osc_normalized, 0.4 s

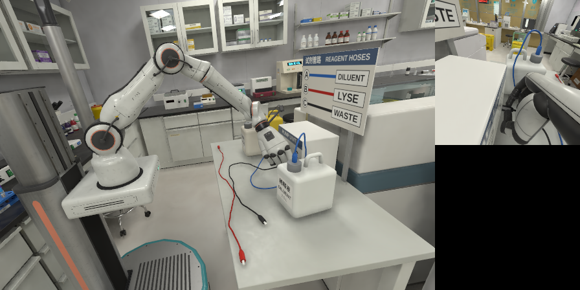R 762 -51 65, 45 -9 -89, -19 -98 0, 0, tips 22 51 154, 26 80 155, 9 64 89, -14 62 79, -31 59 72. Base. Camera 370 -725 495, 11 92 -38, 98 -17 -11

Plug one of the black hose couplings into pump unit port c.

[0.027, -0.002, 0.001, -0.003, -0.002, -0.048, 1.00, 0.000, 0.000, 0.000, 0.000, 0.000, 0.000, 0.000, 0.000, 0.000, 0.000, 0.000, 0.000, 0.000, 0.000, 0.000, 0.000, 0.000, 0.000]
